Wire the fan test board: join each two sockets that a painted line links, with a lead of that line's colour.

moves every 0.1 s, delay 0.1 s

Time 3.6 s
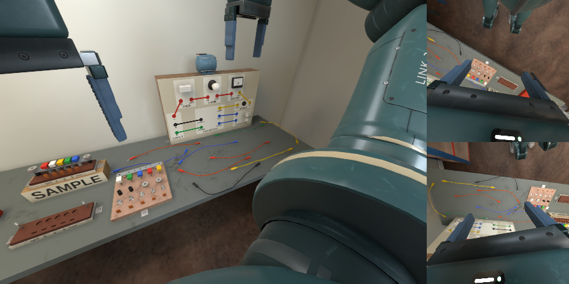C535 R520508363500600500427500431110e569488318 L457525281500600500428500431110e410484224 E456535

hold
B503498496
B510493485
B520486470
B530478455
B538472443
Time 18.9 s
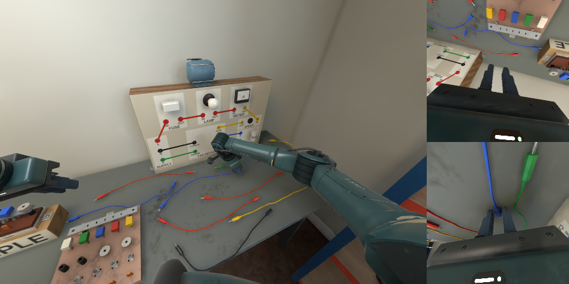C534 R530628373543589514469500595010e566569320 L409573309503585552404517477020e364534220 E486535

R500503502500500500500
hold
R500500501
R499496501
R499485499 L501500501500499500500
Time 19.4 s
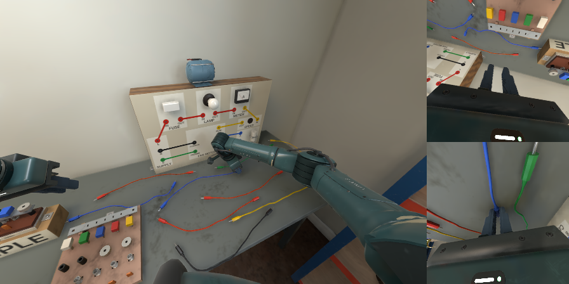C534 R530628373543589514469500595009e565569320 L409574309503585552404517477020e364534219 E486535

R499474498500499500500 L502501501500498500500
R500466497500496500500 L507505503500495500500
R501462496500493500500e513478504 L514509506499490501500
R506464494500489500500e520473503 L523515509499483502500
R510470493500485499500e525472500 L530520513498477502500e514474564
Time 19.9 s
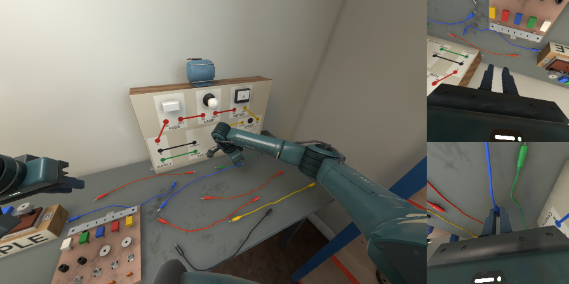C534 R531610371541589519459499591009e572560321 L415577311494586551409516462020e365529231 E486535

R513476493499482500500e527480496 L536524515497473502500
R514481493499481500500e529486492 L539525517497471502500
R515488492500480500500 L540526517497470501500
R515493492500480500500 L541526517497469501500
R514497493500480500500 L541526516497470501500
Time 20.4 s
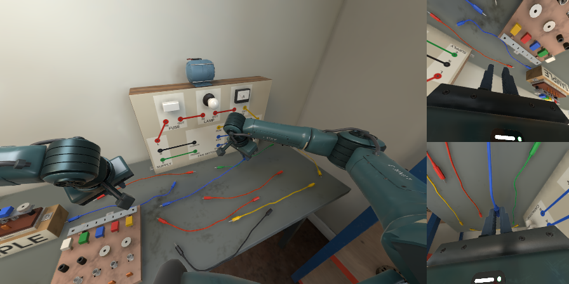C534 R538601367532589532430500571009e588552317 L435591320467587535440509420020e386522273 E486535

R514500493500480500500 L541526516497470500500
R514505492500480500500 L541527517497470500500
R514510492500480500500 L542527517497471500500
R513517492500480500500 L541528516497471499500e555526527
R512521493500481500500 L538529516497472499500e551527519
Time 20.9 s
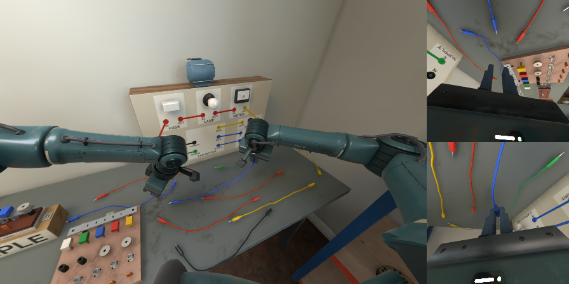C534 R544604363519589541410500544009e602551307 L455604328454588510485504401020e417534295 E486535

R509523493500484500500 L532530514498476499500e545527513
R506523494500487500500 L526528511498481499500
R502518496500491500500 L516522508499488499500
R501513497500495500500 L508516505500494499500
R499506499 L503508503501497499500
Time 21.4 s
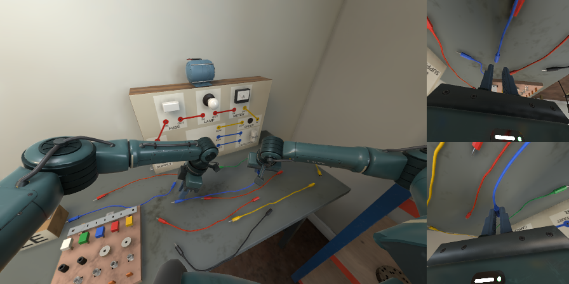C534 R548615360509589544402500520009e608553301 L469618333455589490521500402020e434546299 E486535

R499502500 L501503501
L500501501
R500500500
hold
hold
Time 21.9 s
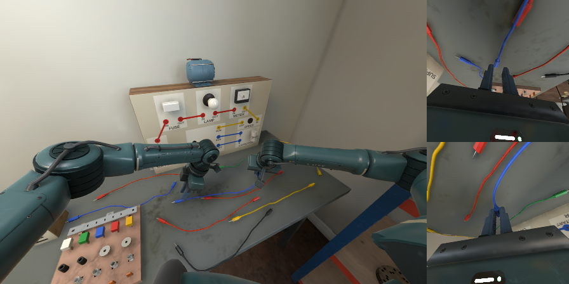C534 R548616360509589544402500520009e608554301 L469619334456589490522500403020e434547299 E486535

L498500500500501500500
L497500500
L493501499500501500500
L490504499500501500500
L490511500500501500500
L492517500500501500500
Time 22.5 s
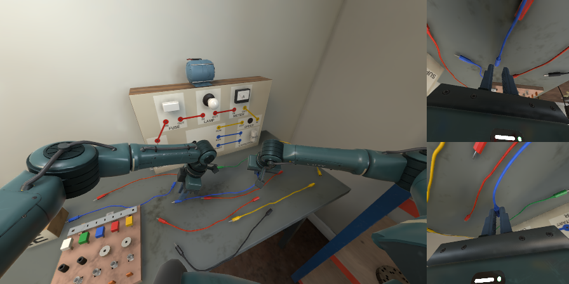C534 R548616360509589544402500520009e608554301 L466621333455589491520500402020e431547298 E486535

L495520500
L498519500
L500513500
L500507500500500500480
hold
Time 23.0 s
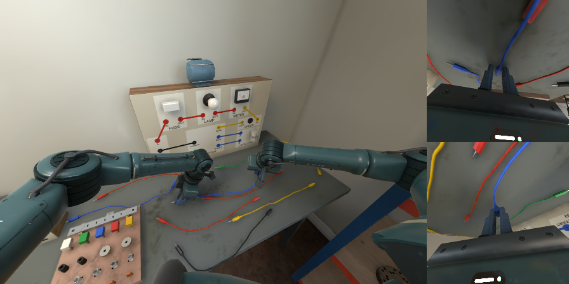C534 R548616360509589545402500520009e608554301 L464628333455589491520500402020e432552298 E486535

hold
hold
hold
L500502500
L500498500
R499500500 L502487501500501500500e499490501
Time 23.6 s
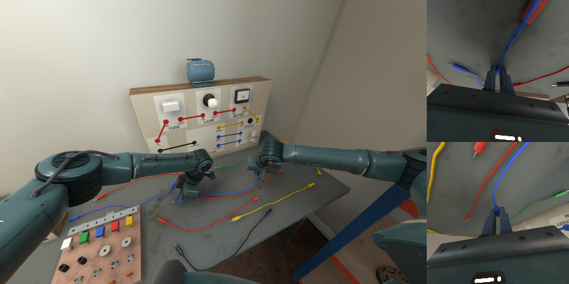C534 R548616360509589544402500520009e608554301 L464628333455589491520500402010e431551298 E486535

R498498499 L503474501500502500500e499482502
R495494497501498501500 L502466499501505500500e494476501
R489490494501497502500 L499464498502510501500
R482485490502495503500 L494466497504516502500
R476479488502494505500 L491469495505522503500
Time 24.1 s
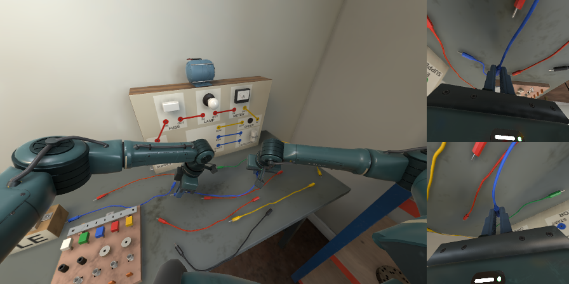C534 R543612357504589546401497515009e608553301 L464612333453589501505504400010e427539298 E486535

R472475485503493506500 L488471493506526502500
R470473484503492506500 L487473492507528502500
R468473483503492506500 L487473493507529501500e468472485
R468472484503492507500 L487474493507529500500e466473481
R469472484503492507500 L487474492507528499500e463477477
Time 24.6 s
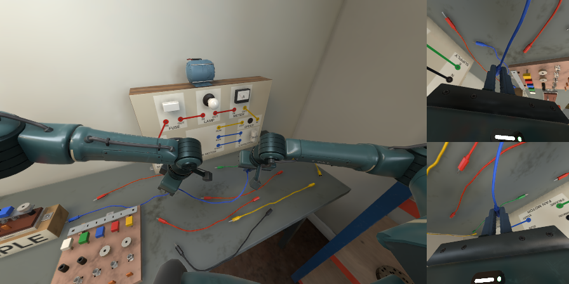C534 R528599350489586550401486503009e606551303 L458598330459586532460514410010e410525291 E486535

R469472484502492507500 L487474492507529499500e459481472
R468473484502492507500 L487473493507529498500e456485466
R469473484502492507500 L487474493506528497500e454490460
R469473484502492507500 L487474493506528496500e453496453
R470474485501493507500 L488475493506528496500e455501449
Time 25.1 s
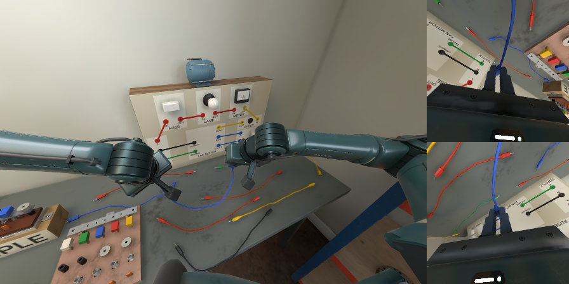C534 R512584342471581551404474487009e601548308 L451584326487581557421526445010e386518271 E486535

R474478487501494506500 L489479494504524496500
R480482490501495504500 L492483495503518497500
R488489494501496503500 L495489497502512498500
R494494497 L497494499501506499500
R497498499
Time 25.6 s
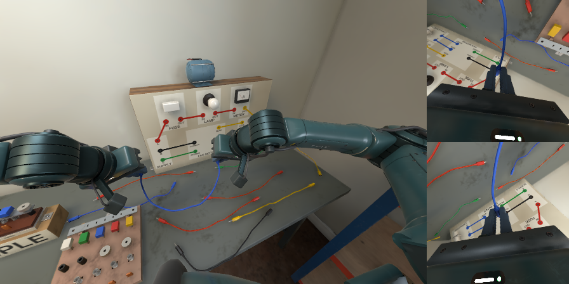C534 R501575336460577549408466478009e597546312 L447575323513577562409534477010e374520254 E486535

L500500501500501500500
hold
hold
hold
B500498502
B501493506
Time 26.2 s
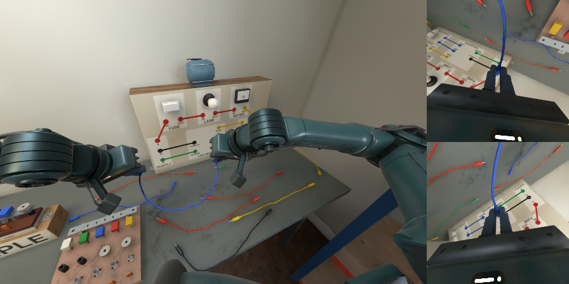C534 R500575336460577549408466478009e596546312 L447575323514577562409534478010e374521254 E486535

L500500500 B504486511
B506479516
B508473521
B509469525
B509467526
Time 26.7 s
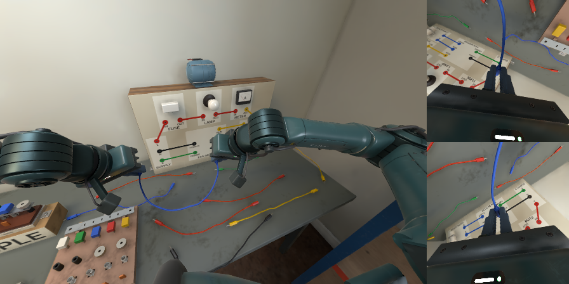C534 R500575336460577549408466478009e597546314 L447575323514577562409534478010e375521253 E486535

L500500500 B509467526
B509469525
B508473522
B506478517
R500500499 B504485512
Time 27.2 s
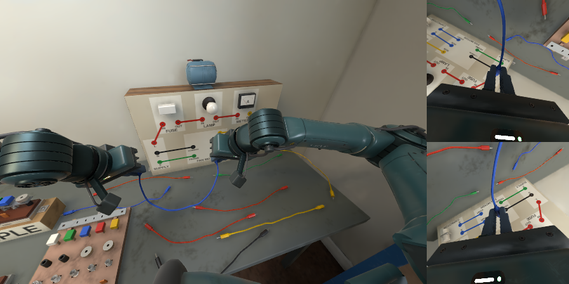C534 R500575336460577549409466478009e596546313 L447575323514577562409534478010e374521253 E486535

B502492506
hold
hold
hold
hold
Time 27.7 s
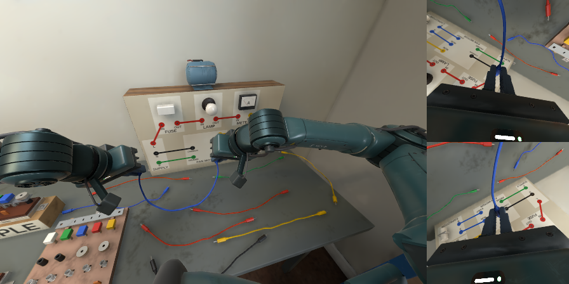C534 R500575336460577549408466478009e596546312 L447575323514577562409534478010e373521254 E486535

hold
R500503500 L500503500
R500509500e500509500 L500509500e500509500
R500515500e500516500 L500515500e500516500
R500516500e500517500 L500516500e500517499
R500511500e500511500 L500511500e500511499
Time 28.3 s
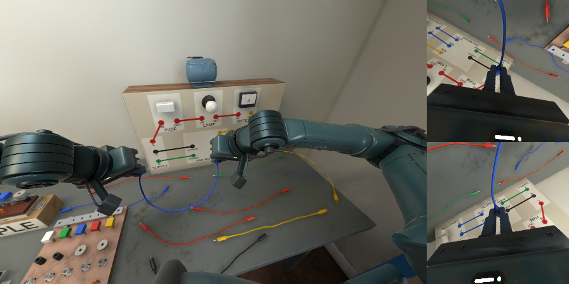C534 R500575336460577549408466478009e596547312 L447575323514577562409534478010e373522254 E486535

L500504500
hold
hold
hold
hold
R501501501 L502501501
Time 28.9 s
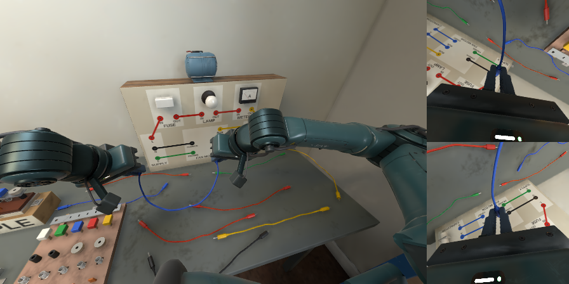C534 R500575336460577549408466478009e596546312 L447574323514577562409534478010e373520254 E486535

R503502503500500499500 L505503503500500499500
R508506508500500497500 L513506510500500498500
R514511514500500494500 L522510516500501496500
R522516522500500492500 L533515524499501494500
R527520527500500490500 L541519530499501493500
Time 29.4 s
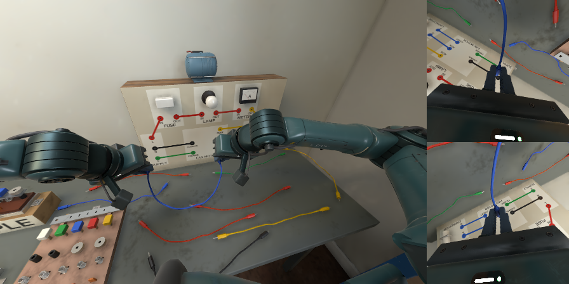C534 R506579342466580549406474478009e599546310 L456579330519577561411539478010e379522264 E486535

R530523530500500489500 L547522534500502492500e533513544
R531523531500500488500 L549523536500502492500e534516541
R532524532500500488500 L550523536500502492500e536521538
R532524532500500488500 L550523537500502491500e538524534
R532524532500500488500 L549523537500501491500e540526530
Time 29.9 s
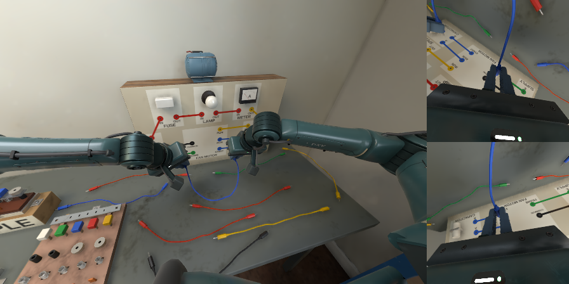C534 R522591357482585549403492478009e603548307 L479590346530574560416550480010e398532286 E486535

R531523533500500488500 L549522537499501491500e542525526
R530522534500500488500 L547522539499502492500e543525522
R527521535500500489500 L543520540500502492500e544525518
R521516533500500491500 L534516536500501493500e538520512
R514513528500500493500 L523512531500500495500e532516508
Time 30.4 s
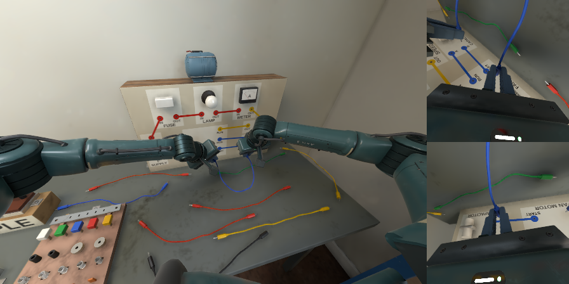C534 R538602375500588548403513477009e600549309 L504601366542570557423562481010e421544296 E486535

R507507520 L512506523501500497500e522509505
R503504512500500498500 L505504514
R500501505 L501501507
R499499502
hold
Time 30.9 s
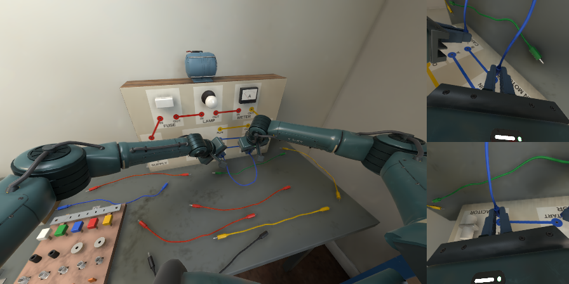C534 R540605382505588548404518477009e597550311 L509605375545568558426564482010e427547298 E486535

L499500500
hold
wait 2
R501500500
R501500501 L500500501501500500500
R501499503499500500500 L499499503502499500500
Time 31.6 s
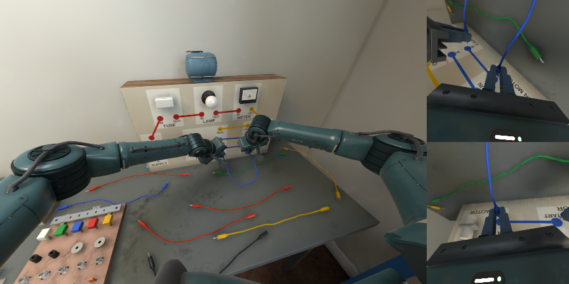C534 R541605383505588548404518477009e597550311 L509604375545568558426564482010e427547298 E486535

R501499506 L499500505503499501500
R500499509499500500500 L498500509
R498499511 L497500512
R497499512 L496499513
R497500513 L496499513
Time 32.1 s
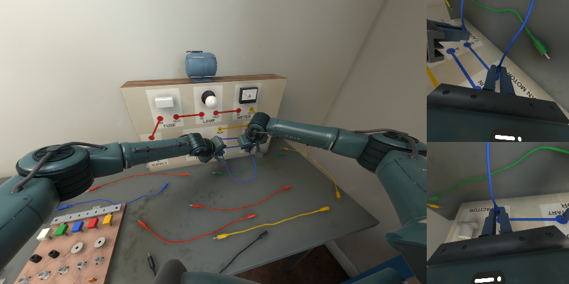C534 R540605387505588546404517477009e594550313 L508604379544567560425564483010e429548298 E486535

R496501514 L495500516501499500500
R496500514502499500500 L493500518502498500500
R496499515503499501500 L492500520503497500500
R496499516504499502500 L491500521
R496499516 L491500520
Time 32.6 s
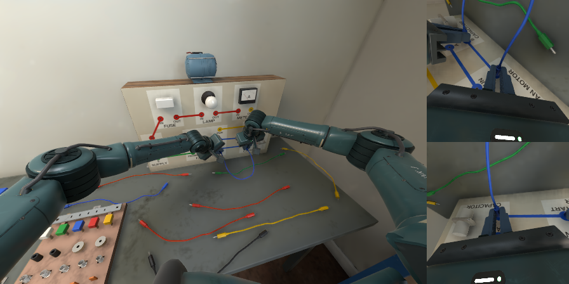C534 R539605391505589545404517476009e591551316 L507604383544567560425564483010e431550299 E486535

R496499516505500501500 L492500519
hold
hold
hold
R497499511 L492500517
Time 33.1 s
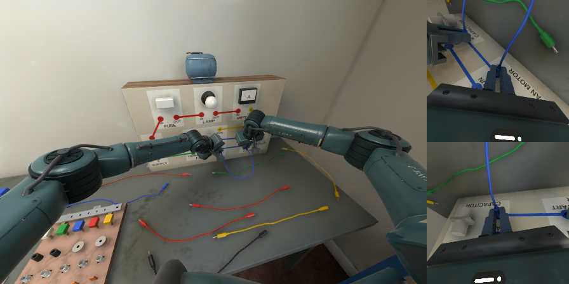C534 R539605392506589546404518477009e590551317 L507604383544567560425564483010e431550300 E486535

R497499509503499501500 L494500514e503495501
R499500505502499501500 L496500508502499500500
R500500500 L498500502
R500500499501499501500 L499500500501499500500
R500500499 L500500499
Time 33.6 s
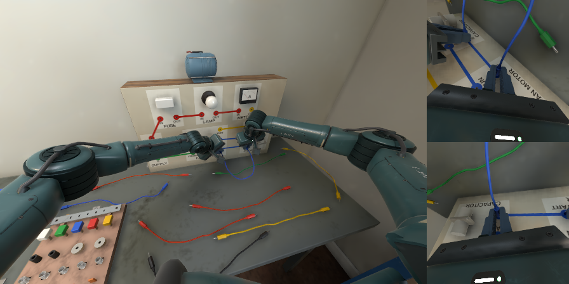C534 R540605390505588547404517477009e592550314 L507604381544566561425565483010e430548298 E486535

R500500499500500500500
hold
hold
R500500498500500500510 L499500498500500500510
L500500498500500500509
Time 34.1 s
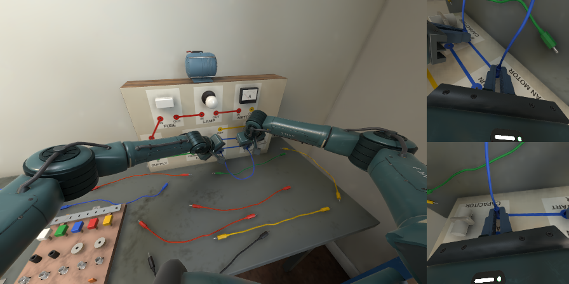C534 R540605390505588547404517477014e592551314 L507604381544566561426565483012e430548298 E486535

hold
L500500500
R501500499 L500500499
R501500496 L500500496
R502497489 L500497489
R504493481 L500494480
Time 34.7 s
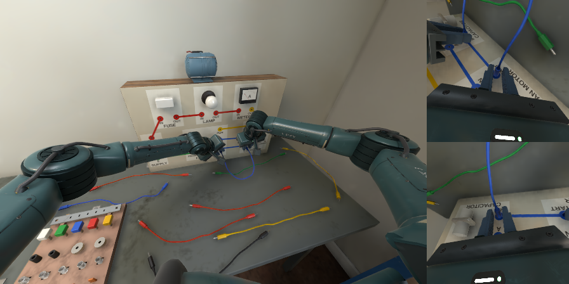C534 R540605388505588547404517477019e594550313 L507604379544566561426565483019e429547298 E486535

R504487477 L498490475
R502484478 L496488476
R498485484 L491487481499501501500
R492490490499502500500 L487488486499501502500e483486496
R482493491499504501500 L479486486499500503500e479481493
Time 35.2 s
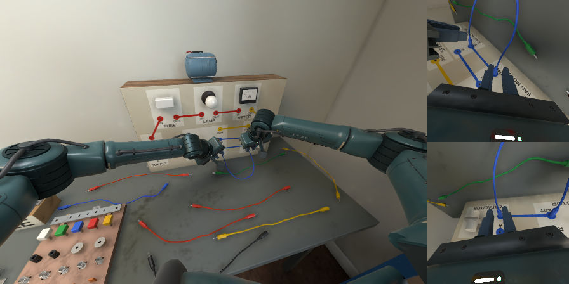C534 R540598379505588547404517477019e599548310 L504599369543567560425564483019e418542296 E486535

R471495489499505501500 L470483481499500504500e473478490
R462495486500507502500 L461478475498500506500
R455495484500509502500 L454474470498500507500
R451496482500510503500 L449473468498500508500e458471471
R450496482500510503500 L447474467498500508500e461470467
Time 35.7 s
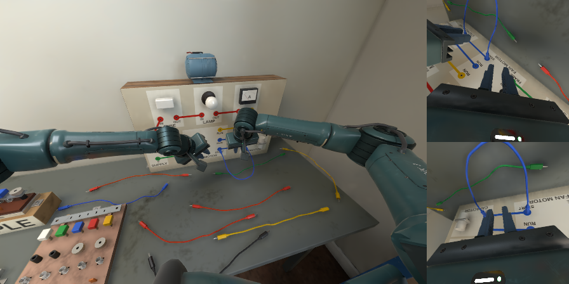C534 R519595371508589546401513491019e584548319 L482586355535573559418555481019e399529286 E486535

R450498481500510503500 L447476466498500509500
R450500481500510503500 L447478466498500509500
R450504482500510503500 L448482467497500508500
R450506482500510503500 L448483467497500508500e470489456
R450508481500509503500 L448485467498499509500e472493454
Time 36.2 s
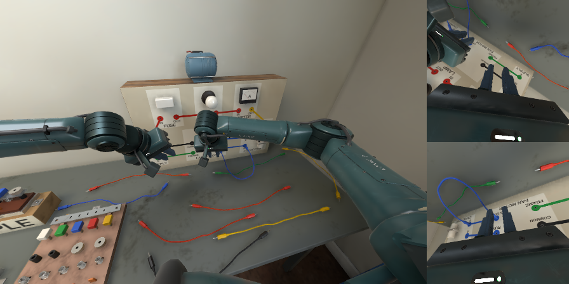C534 R495595362511589544401509508019e559550325 L457575339525578557412543480019e380520264 E486535

R450509481501509503500 L447487467498499509500e473498451
R450512482501510503500 L447489467497500508500e476504449
R450515482501510502500 L447491467497500508500e478509447
R451518482501509502500 L448494468498500508500e482515448
R452521482501509503500 L449496469498500508500
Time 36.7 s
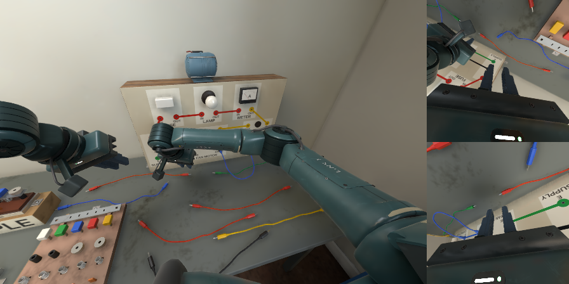C534 R465603352516589543404504528019e531554322 L426569320511583554406527478019e367523237 E486535

R458523484501508503500 L455497472498500508500
R466523488501506502500 L464497478498500506500
R477519492500504502500 L475498485498499504500
R487514496500503502500 L485499492
R495509499 L494500497499500502500
